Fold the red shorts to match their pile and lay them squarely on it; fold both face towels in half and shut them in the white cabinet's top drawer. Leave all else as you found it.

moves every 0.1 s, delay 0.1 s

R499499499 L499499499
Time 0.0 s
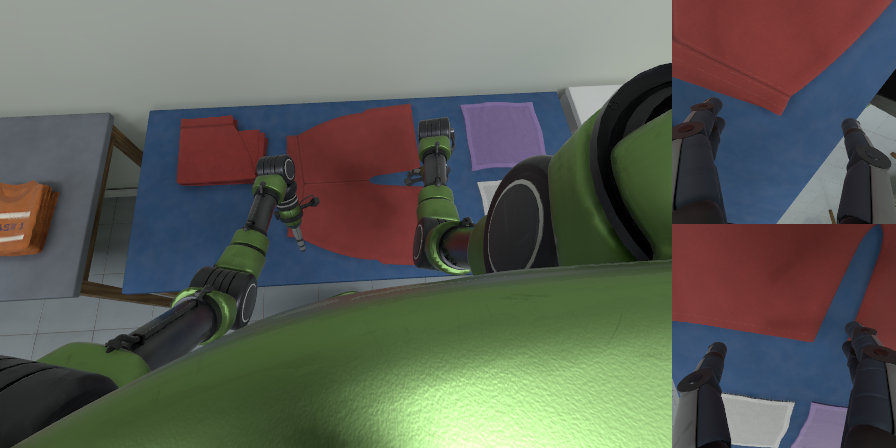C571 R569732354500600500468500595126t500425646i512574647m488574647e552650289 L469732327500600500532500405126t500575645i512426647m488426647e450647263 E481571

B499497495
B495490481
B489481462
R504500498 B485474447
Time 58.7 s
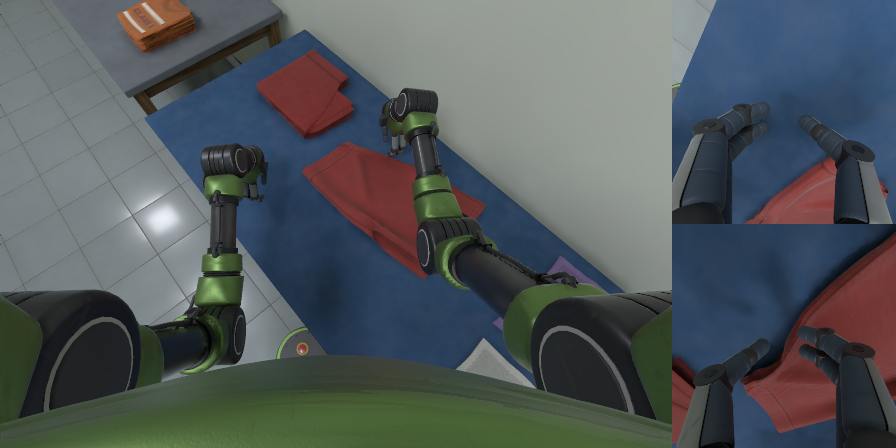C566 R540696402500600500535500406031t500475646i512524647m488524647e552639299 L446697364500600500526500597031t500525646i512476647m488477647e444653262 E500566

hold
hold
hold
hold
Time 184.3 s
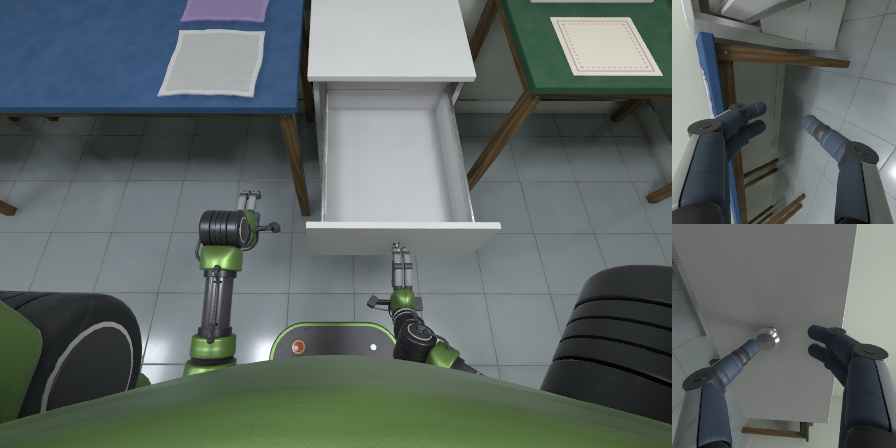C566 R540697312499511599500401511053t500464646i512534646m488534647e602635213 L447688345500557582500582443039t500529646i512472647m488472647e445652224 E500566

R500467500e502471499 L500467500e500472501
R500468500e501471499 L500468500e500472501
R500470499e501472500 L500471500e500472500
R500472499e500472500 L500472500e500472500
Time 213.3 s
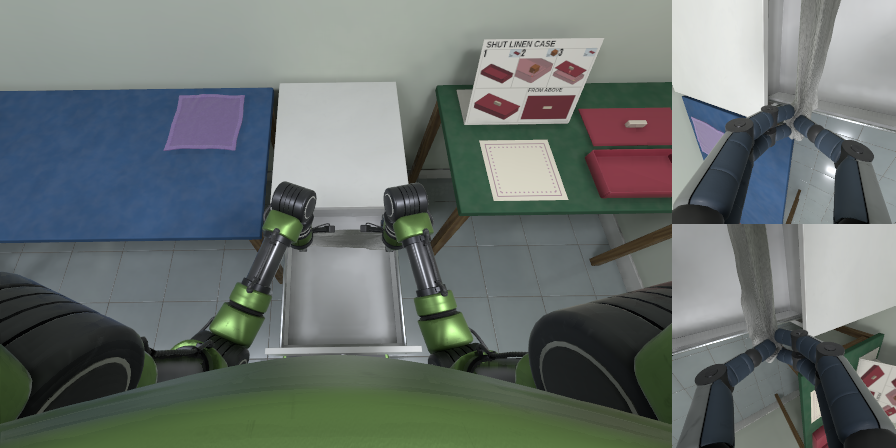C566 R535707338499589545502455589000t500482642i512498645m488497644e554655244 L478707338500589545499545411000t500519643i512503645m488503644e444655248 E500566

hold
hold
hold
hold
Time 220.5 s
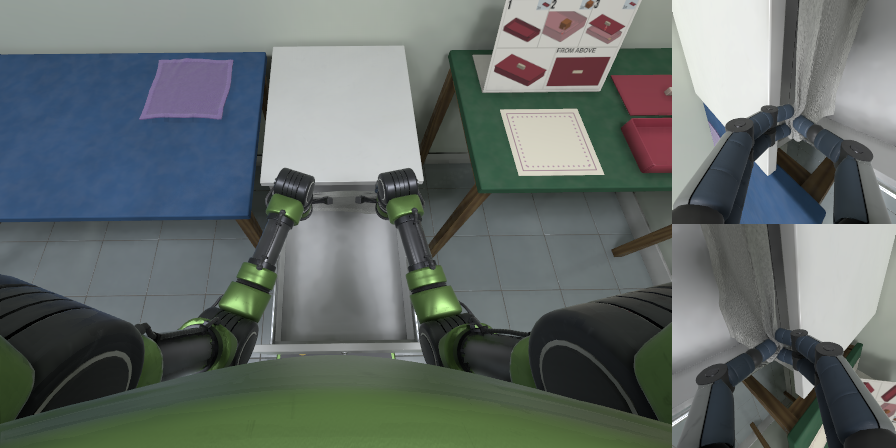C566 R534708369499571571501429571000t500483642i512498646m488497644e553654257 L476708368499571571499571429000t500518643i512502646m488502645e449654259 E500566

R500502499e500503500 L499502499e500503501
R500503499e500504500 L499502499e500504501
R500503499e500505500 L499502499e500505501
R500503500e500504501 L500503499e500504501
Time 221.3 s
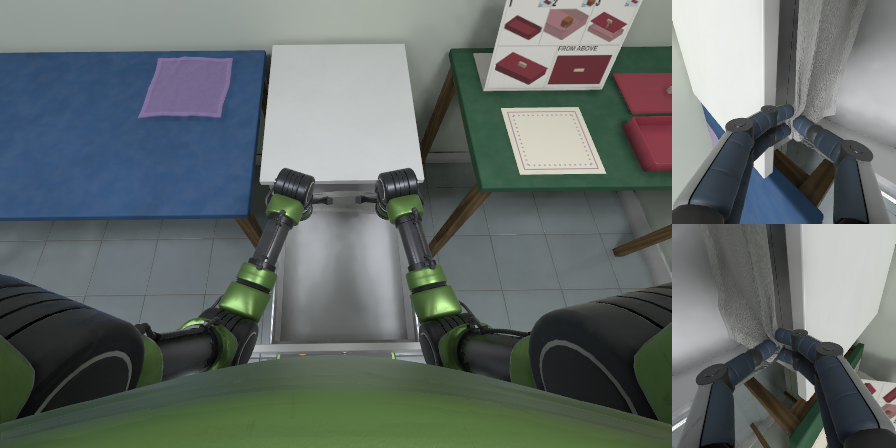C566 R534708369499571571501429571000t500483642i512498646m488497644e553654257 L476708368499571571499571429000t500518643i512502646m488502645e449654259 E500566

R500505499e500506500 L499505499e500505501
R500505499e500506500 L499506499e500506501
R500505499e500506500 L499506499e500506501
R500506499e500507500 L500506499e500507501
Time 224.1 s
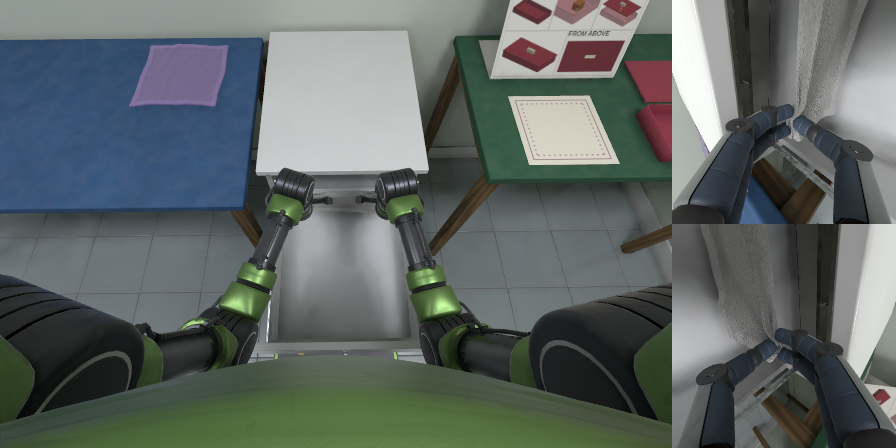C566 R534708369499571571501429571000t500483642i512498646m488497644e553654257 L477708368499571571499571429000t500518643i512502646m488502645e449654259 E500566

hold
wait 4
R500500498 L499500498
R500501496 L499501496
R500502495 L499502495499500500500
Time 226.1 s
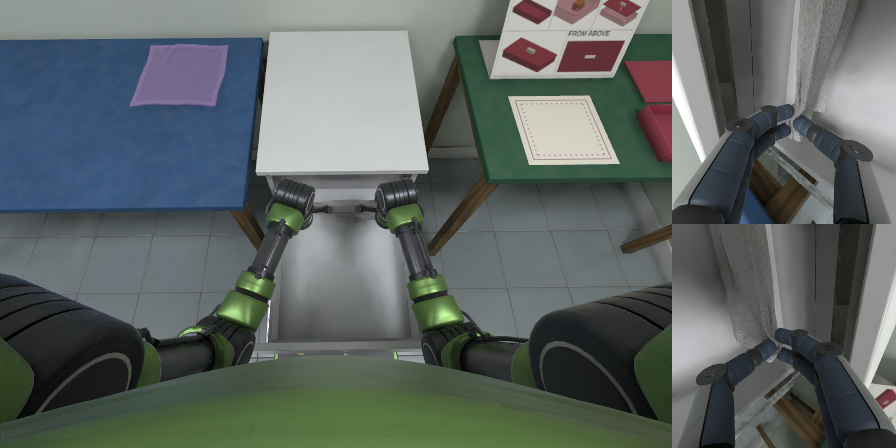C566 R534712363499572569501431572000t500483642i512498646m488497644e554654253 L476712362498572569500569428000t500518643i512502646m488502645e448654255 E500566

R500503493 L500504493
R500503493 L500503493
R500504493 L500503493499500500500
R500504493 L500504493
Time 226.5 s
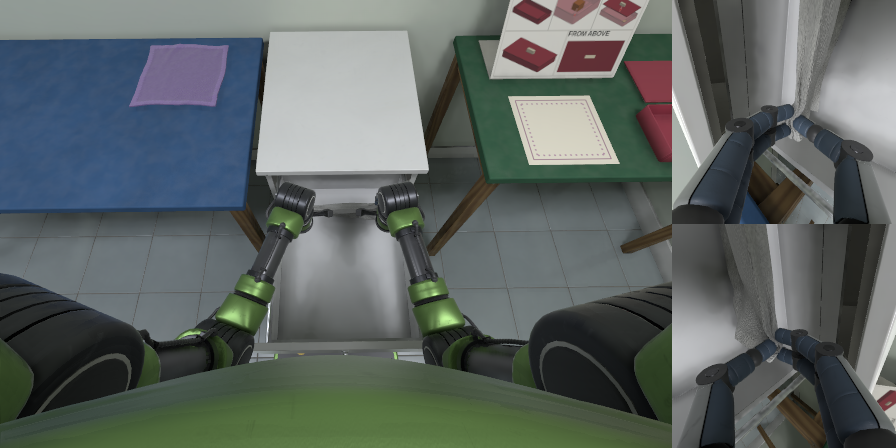C566 R534713361498573568500432573000t500483642i512498646m488497644e555655251 L477713360498573569500569427000t500518643i512502646m488502645e448654254 E500566

R500504493 L500504493
R500504493499500500500 L500504493
R500503493 L500504493
R500503493 L500503493
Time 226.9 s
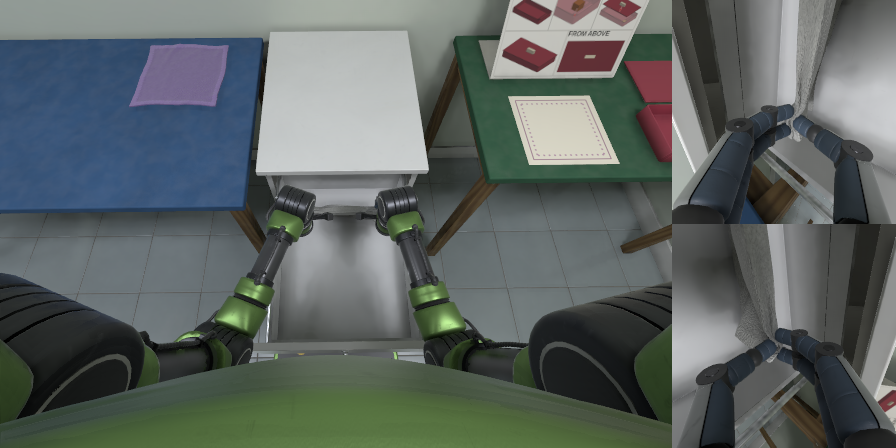C566 R534715359498573568500432573000t500483642i512498646m488497644e555655249 L477715358498573568500568427000t500518643i512502646m488502645e447655252 E500566

R501504493 L500503493
R501504493 L500503493499500500500
R500504493 L500504493
R500503493 L500504493
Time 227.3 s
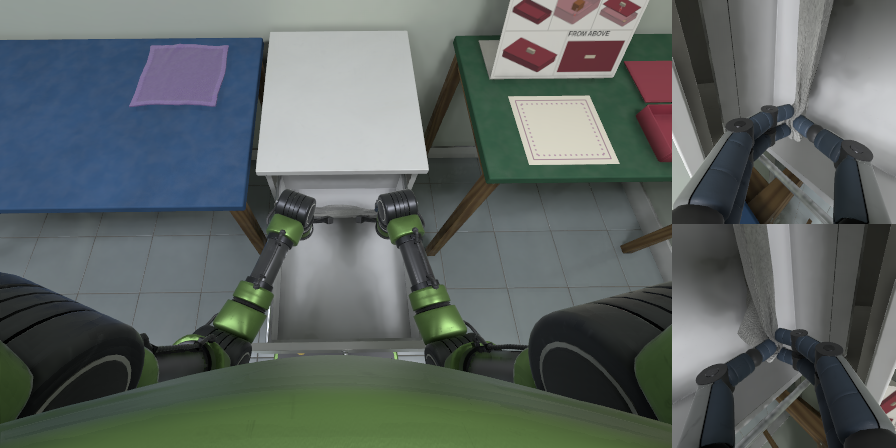C566 R534716357498574568500432574000t500483642i512498646m488497644e555655248 L477716356498574568500568426000t500518643i512502646m488502645e447655251 E500566

R500503493499500500500 L499504492
R500504492 L499504492
R500504492 L500504493
R500504492 L500504493
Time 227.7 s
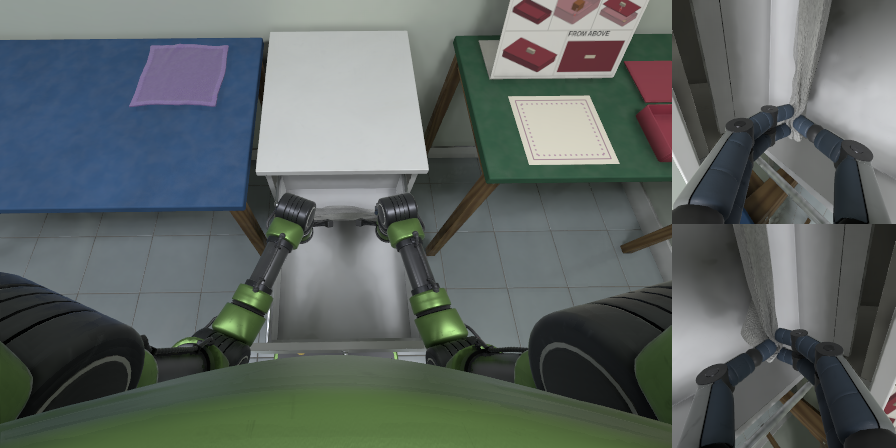C566 R534717355498574567500433574000t500483642i512498646m488497644e556655247 L477718354498574567500567426000t500518643i512502646m488502645e446655249 E500566

R501504493 L500504494499500500500
R501504494 L500504493
R500504494 L500504493
R500504493499500500500 L500504493
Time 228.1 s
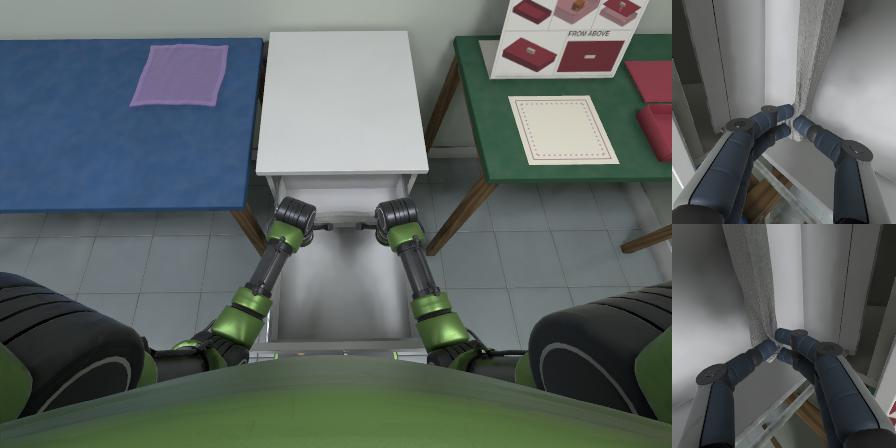C566 R534719353498574567500433574000t500483642i512498646m488497644e556655245 L477719352498575567500567425000t500518643i512502646m488502645e446655248 E500566

R500504493 L499504493
R500504493 L499504493
R500504493 L499504493
R500504493 L500504493
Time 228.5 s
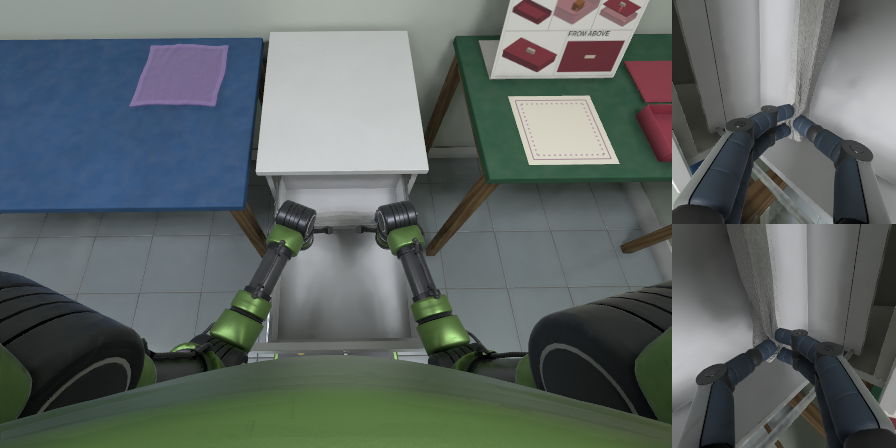C566 R534721350498575566501434575000t500483642i512498646m488497644e556655244 L477721349498575566500566425000t500518643i512502646m488502645e445655246 E500566

R501504493 L500504493499500500500
R501504493 L500504493
R501504493 L500504493
R500504493499500500500 L500504493
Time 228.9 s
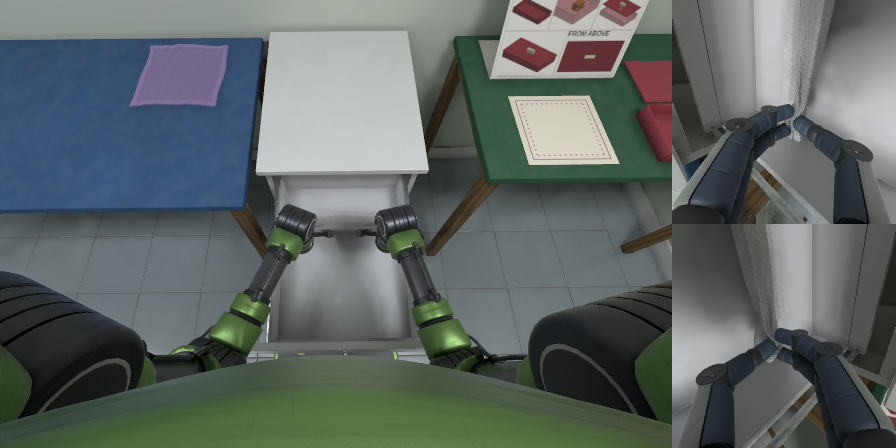C566 R534722349498575566501434575000t500483642i512498646m488497644e557655242 L477722348498575566500566425000t500518643i512502646m488502645e445655246 E500566

R500504493 L500504493
R500504494 L500504493
R500504494 L500504494
R500504494 L500504494
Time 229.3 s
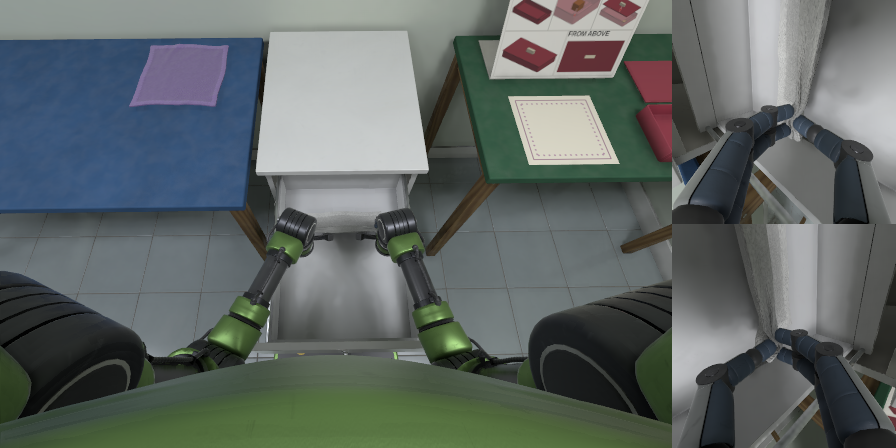C566 R534724347498576565501435576000t500483642i512498646m488497644e557654241 L477724346498575566500566425000t500518643i512502646m488502645e444655244 E500566

R501504493 L500505494
R501505493 L500505493
R500505493 L500505493
R500505493 L499504493499500500500
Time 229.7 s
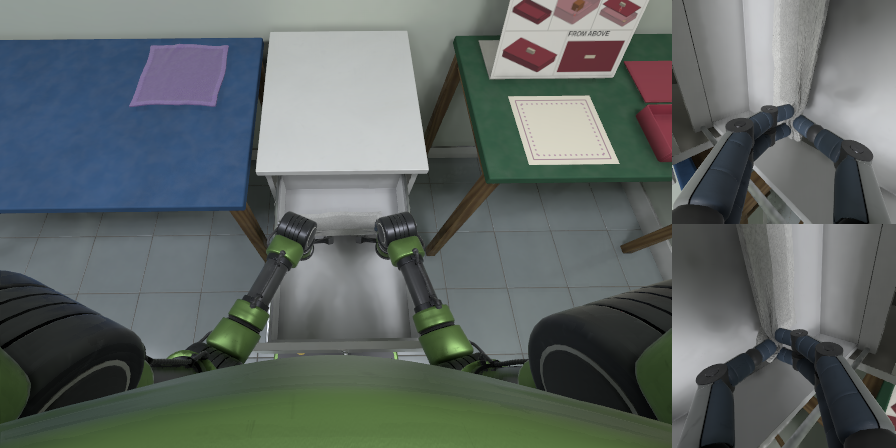C566 R534725345498576565501435576000t500483642i512498646m488497644e558654240 L477725344498575566500566425000t500518643i512502646m488502645e444655243 E500566

R500504494 L499504493
R500504494 L499504494
R500504494499500500500 L500505494
R500505493 L500505494
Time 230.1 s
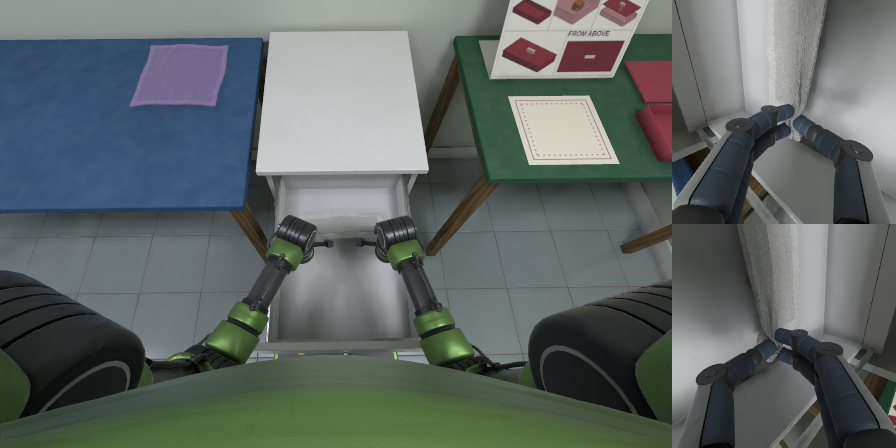C566 R534727343498576565501435576000t500483642i512498646m488497644e558654238 L477727342498576565500565424000t500518643i512502646m488502645e443655242 E500566

R501505493 L500505493
R501505493 L500505493
R500505494 L500504493
R500505494 L500504494
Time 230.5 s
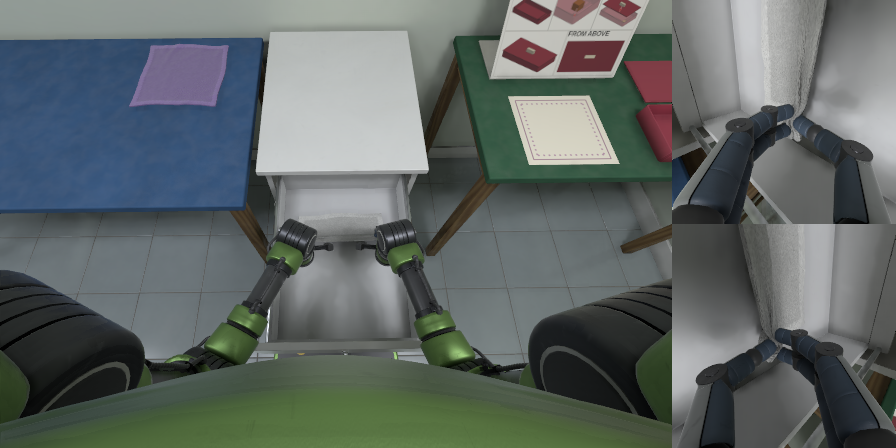C566 R534729341498576565501435576000t500483642i512498646m488497644e558654237 L477729340498576565500565424000t500518643i512502646m488502645e442654241 E500566

R500504494 L500504494
R500504494 L500505494
R500504494 L500505494
R500505493 L500505494499500500500
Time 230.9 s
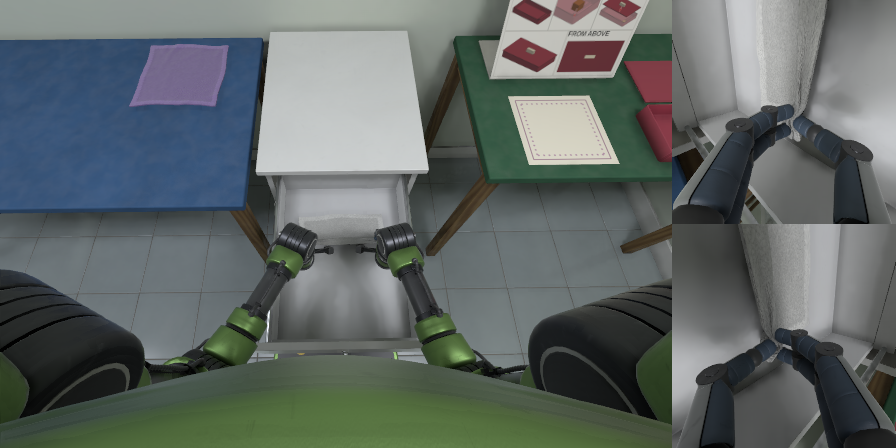C566 R534730339498576565501435576000t500483642i512498646m488497644e559654236 L477730338498576565500565424000t500518643i512502646m488502645e442654240 E500566

R501504494 L500504494
R501503496
L499501497
R500500499
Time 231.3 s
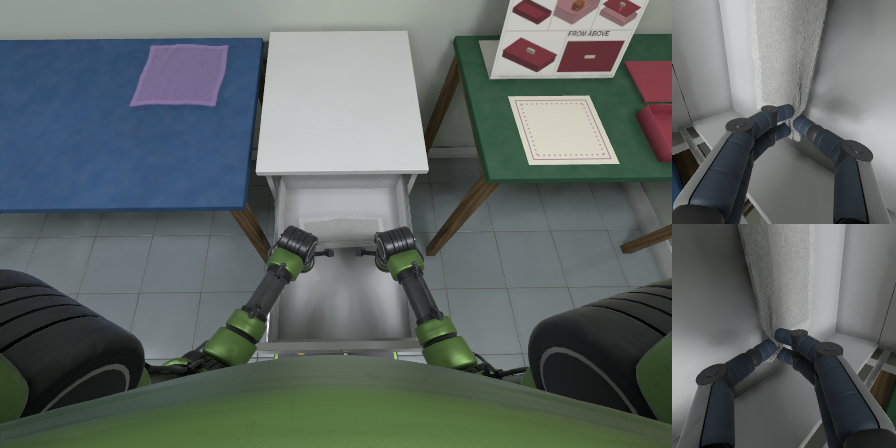C566 R535732338498576565501435576000t500483642i512498646m488497644e559654235 L477732337498577564500564423000t500519643i512502645m488502645e442654240 E500566

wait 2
R500500498 L500500499
R500500497 L500501497
R500501495500500499500 L500502495
R500501493 L500502493
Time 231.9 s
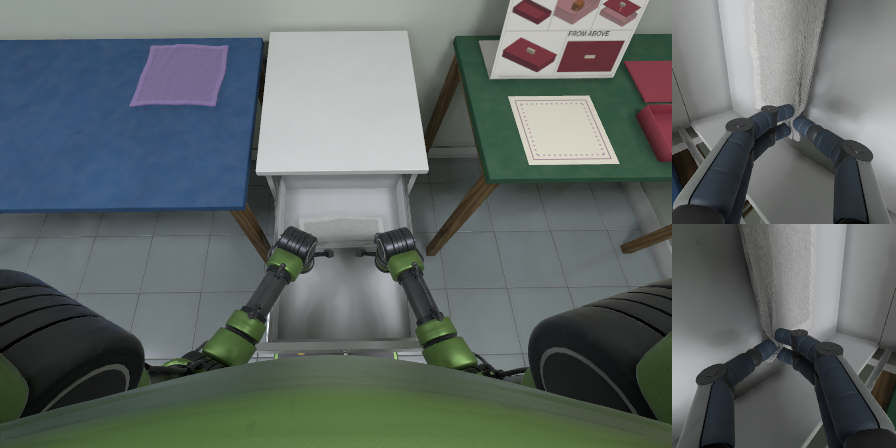C566 R534732337498576565501435576000t500483642i512498646m488497644e559654235 L477732337498577564500564423000t500519643i512502645m488502645e442654240 E500566

R500502492 L500502492
R500502492 L500502492500501500500
R500502492 L500502492
R501502492499500500500 L500502493
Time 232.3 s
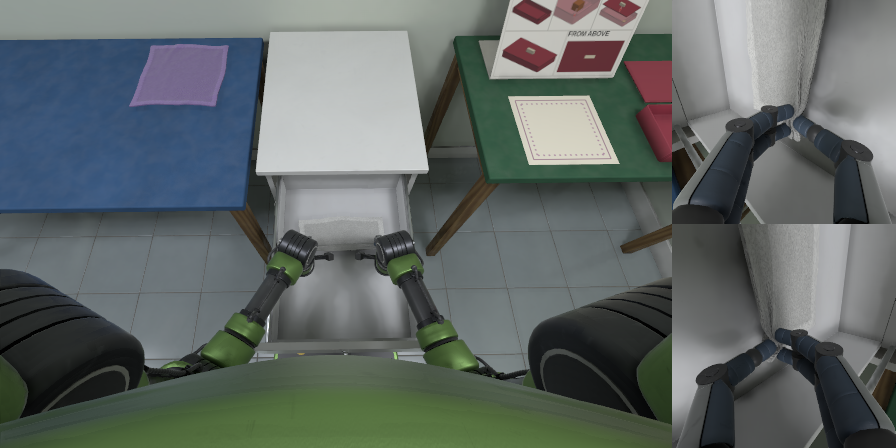C566 R534733335499576565500435576000t500483642i512498646m488497644e560654234 L477733334499577564500564423000t500519643i512502645m488502645e441654238 E500566

R501502492 L500502493
R500502492 L500503492
R500503492 L499503492
R500502493 L499503492
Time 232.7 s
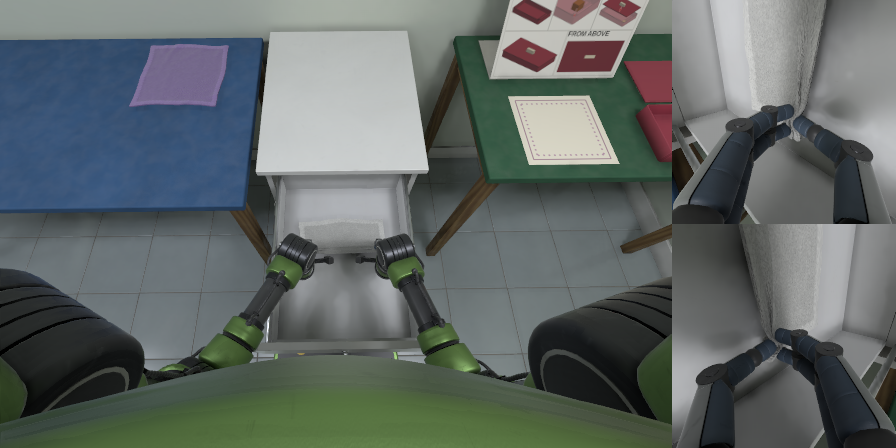C566 R535734333499577564500436577000t500483642i512498646m488497644e561653232 L477734332499577564499564423000t500519643i512502645m488502645e440654237 E500566

R500502493 L500502493
L500501495
hold
hold
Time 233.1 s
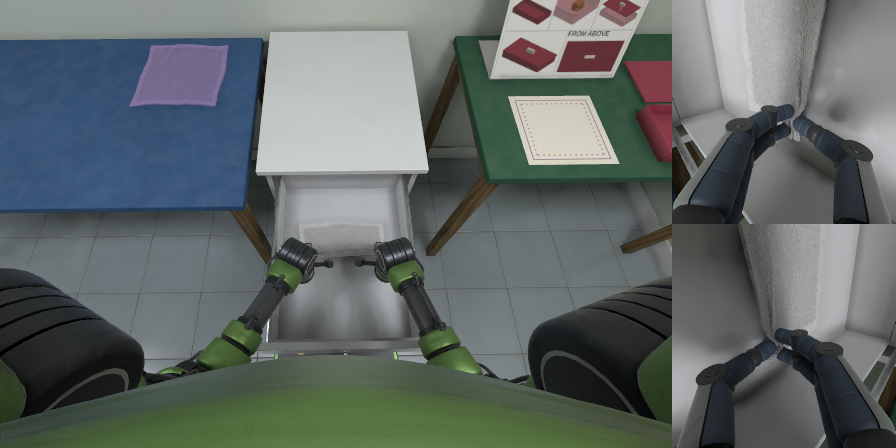C566 R535735331499577564500436577000t500483642i512498646m488497644e561653231 L477735330499577564499564423000t500519643i512502645m488502645e439654236 E500566

hold
Rt500520491i500482489m500484491 Lt500479491i500517489m500516490
Rt500512496i500496495m500498497 Lt500487496i500503495m500503496
Rt500499501i500515500m500517501 Lt500500501i500484500m500484501
Rt500492503i500524501m500525502 L500500499501500500500t500507503i500480501m500479502
Rt500489504i500525501m500526502 Lt500510503i500475501m500475501
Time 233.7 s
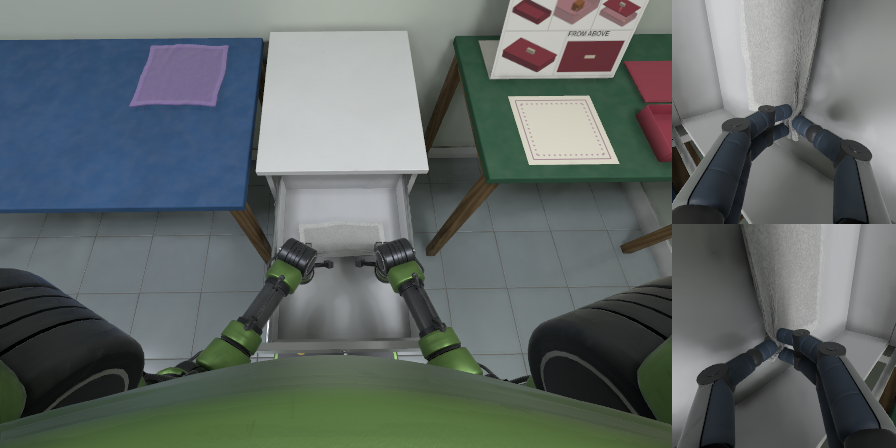C566 R535735331499577564500436577004t500484642i512505645m488505645e561653231 L477735330499577564499564423005t500517643i512495645m488495645e439654235 E500566

R500500499i500517501m500517502 Li500482501m500482501
Rt500497501i500507500m500507500 Lt500503501i500491501m500491501
Ri500501500m500501500 Lm500498500
Lt500499500m500501500
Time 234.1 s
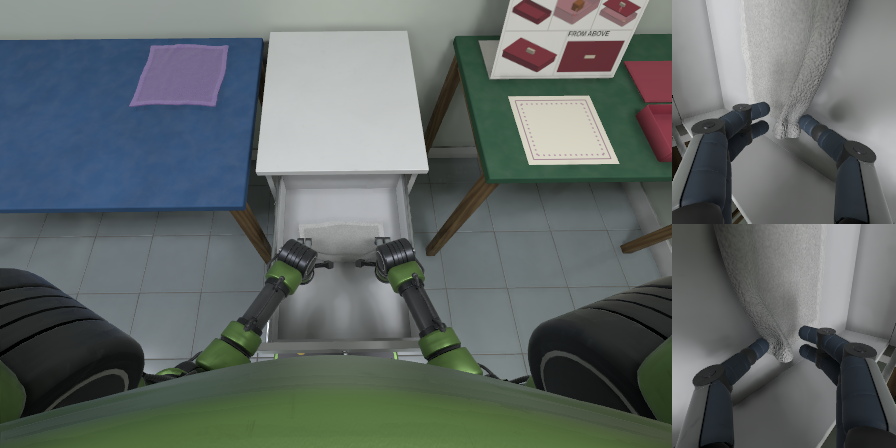C566 R535735331499577564500436577033t500474646i512525646m488524646e561653231 L477735330499576565499565424033t500526646i512475647m488475647e439654235 E500566

Li500501500
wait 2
R500499498 L500499498
R500498496 L500498496499500500500
R500498493499500500500 L500497493
R500497491 L500496491498500500500
R500496489498500500500 L500495489498500500500
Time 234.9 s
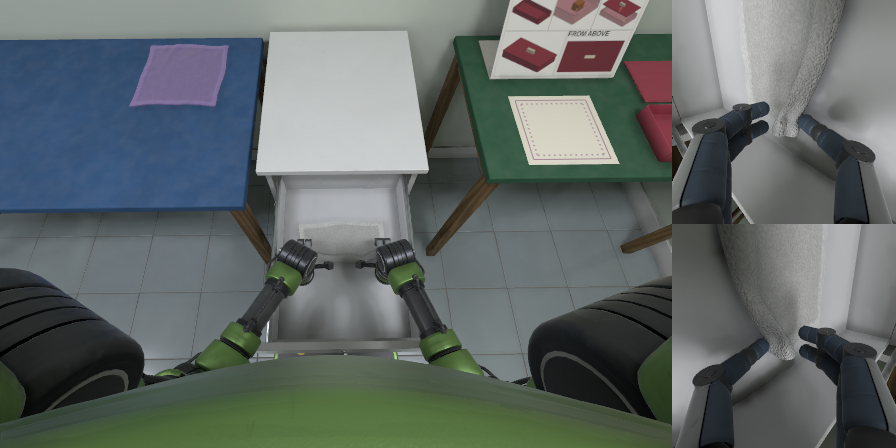C566 R535734329499577563500437577033t500475646i512524646m488524646e562653230 L477734328499577564499564423032t500525646i512476647m488476647e438654234 E500566

R500494488 L500494488497500500500
R500492488498500500500 L500493487497500500500
R501492487497500500500 L501491487496500499500
R501490487495500500500 L501490487495500499500
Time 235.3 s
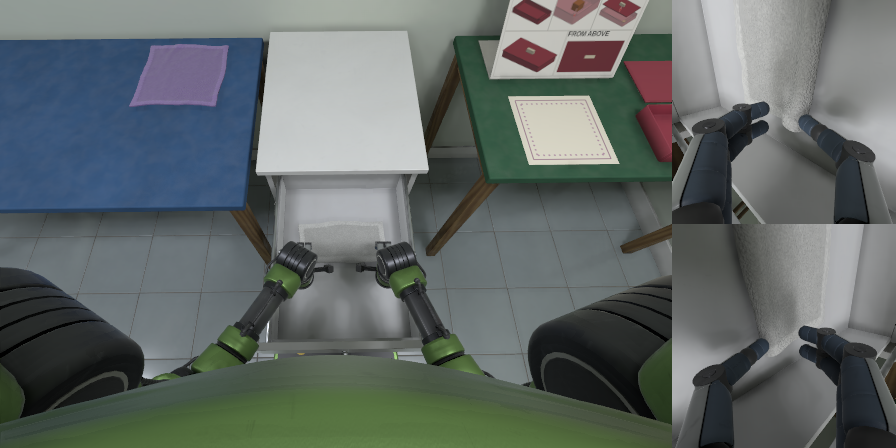C566 R535732325499579561500439579033t500475646i512524646m488524646e563652227 L477732324499579561499561421032t500525646i512476647m488476647e437653232 E500566

R500489488494500500500 L500488488494500500500
R500487489494500500500 L500488489494500500500
R500488489494500500500 L500487490494500500500
R500489491495501500500 L500489491495500500500
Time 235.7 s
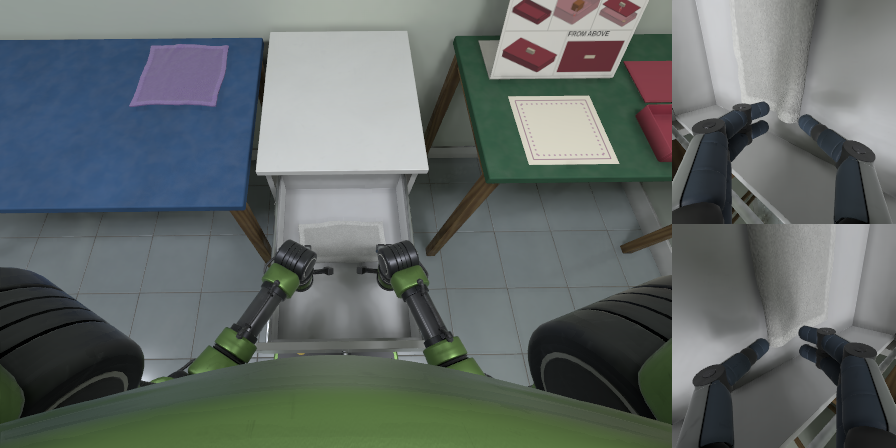C566 R535729322499582557500443582033t500475646i512524646m488524646e563652226 L477729321499583556500556417032t500525646i512476647m488476647e436653231 E500566

R500491492496501500500 L500490493496500500500
R500493495
hold
hold
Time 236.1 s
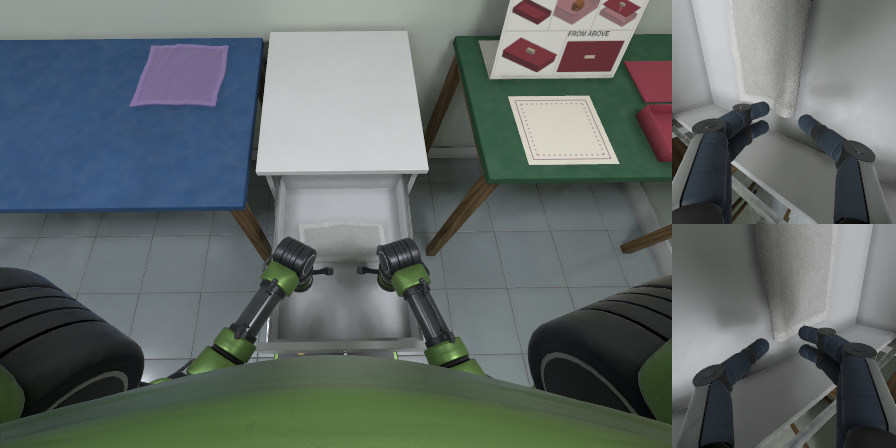C566 R535726320499584553501447584033t500475646i512524646m488524646e563652225 L477726319499585553500553415032t500525646i512476647m488476647e436653231 E500566

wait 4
R499500500
hold
hold
hold
L500499499
R500496500 L500496499
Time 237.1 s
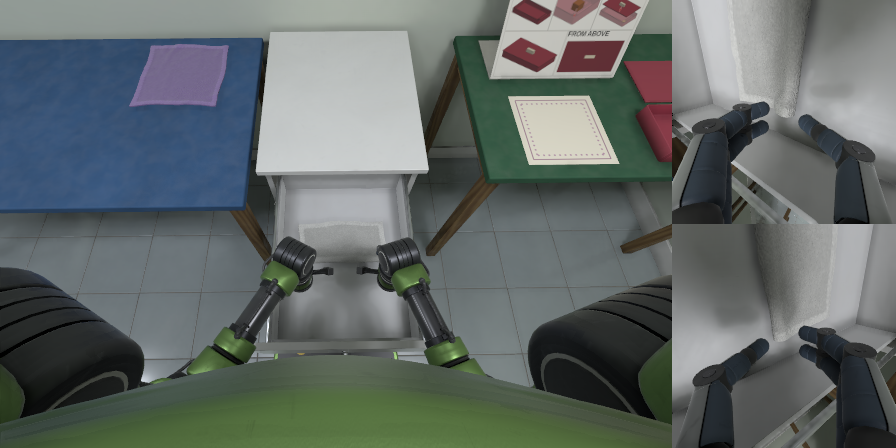C566 R535726320499585553501447585033t500475646i512524646m488524646e563652225 L477726319499585553500553415032t500525646i512476647m488476647e436653231 E500566

R500490500e500492501 L500490499e500492500
R500483499e500484501 L500483500e500484500
R500476499e500476500 L500475500e500476500
R500470499e500473500 L500469500e500473499
